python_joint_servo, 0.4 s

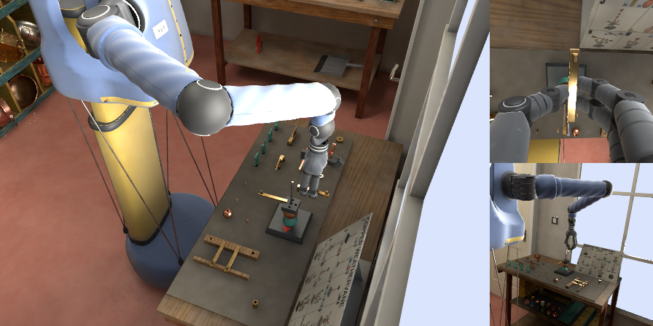R joints 101 38 -120 103 -70 2 -111, 746 -259 245, -2 -7 -100, -10 -99 7, 6, tips 0 -14 176, 15 14 178, -15 15 177. Torso joints 902. Base. Camera 888 -1278 1413, -24 65 -72, 95 32 -3
arm.servo_j([1.764, 0.666, -2.089, 1.803, -1.219, 0.039, -1.937])
arm.gripper.move(0.006)
arm.move_thumb(0.000, -0.014, 0.176)
arm.move_index(0.015, 0.014, 0.178)
arm.move_middle(-0.015, 0.015, 0.177)
torso.move(0.902)
base.move(0.000, 0.000, 0.000)

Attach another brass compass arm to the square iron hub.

arm.servo_j([1.638, 0.660, -2.076, 1.749, -1.165, -0.054, -1.963])
arm.gripper.move(0.000)
arm.move_thumb(0.000, 0.008, 0.165)
arm.move_index(0.015, -0.005, 0.170)
arm.move_middle(-0.015, -0.002, 0.170)
torso.move(0.912)
base.move(0.000, 0.000, 0.001)
